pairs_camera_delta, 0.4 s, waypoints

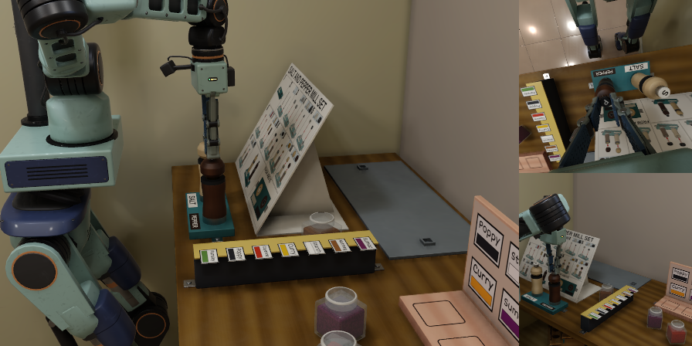R -101 -56 1275, 1 94 35, -25 -33 91, 23. Base. Camera 599, -1 -93 -36

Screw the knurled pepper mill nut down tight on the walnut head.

position x=+0 y=+1 z=+0 rotation rx=+0.5 ry=+48.6 rz=+18.0 grip=-22
